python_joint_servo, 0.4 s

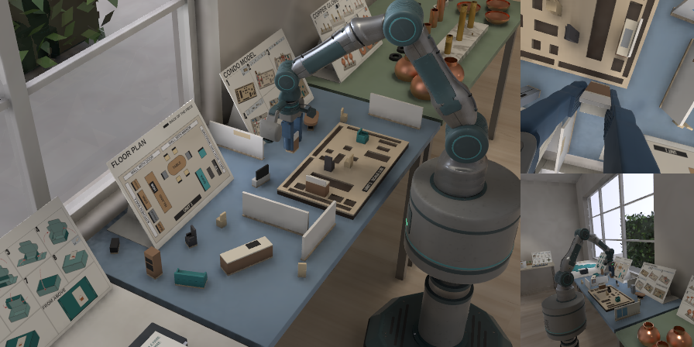R joints -3 27 101 -2 53 20, 564 21 158, -2 -2 -100, 28 96 -3, 33. Torso joints 118. Base. Camera 128 1948 1463, 22 -78 -58, -97 -26 -1
arm.servo_j([-0.050, 0.469, 1.767, -0.028, 0.929, 0.350])
arm.gripper.move(0.033)
torso.move(0.118)
base.move(0.000, 0.000, 0.000)

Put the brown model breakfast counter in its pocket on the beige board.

arm.servo_j([-0.145, 0.291, 2.071, -0.038, 0.830, 1.182])
arm.gripper.move(0.027)
